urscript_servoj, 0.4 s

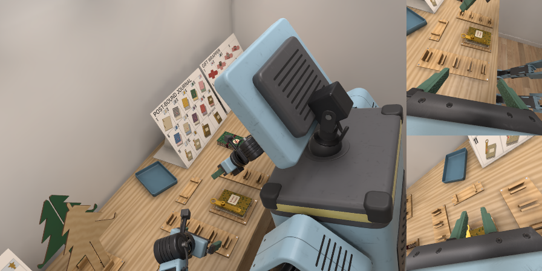R joints 65 52 -72 132 24 -77 93, 449 -185 110, 63 10 -77, -17 -95 -26, 30. L joints 46 46 -41 124 -98 71 -36, 367 106 133, 0 -70 -71, -100 0 1, 110. Torso joints 472. Base. Camera 21 614 1056, 40 -66 -64, -89 -46 -7
servoj([1.1418, 0.9110, -1.2650, 2.3008, 0.4185, -1.3521, 1.6172]) # right
rq_move(186) # right
servoj([0.8002, 0.8103, -0.7093, 2.1663, -1.7166, 1.2309, -0.6267]) # left
rq_move(0) # left
set_torso([0.472])
set_base([0.000, 0.000, 0.0000])

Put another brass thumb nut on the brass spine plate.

servoj([1.1412, 0.9132, -1.2647, 2.3008, 0.4189, -1.3494, 1.6168]) # right
servoj([0.8016, 0.8085, -0.7107, 2.1666, -1.7189, 1.2321, -0.6241]) # left
set_base([0.000, -0.038, -0.0018])
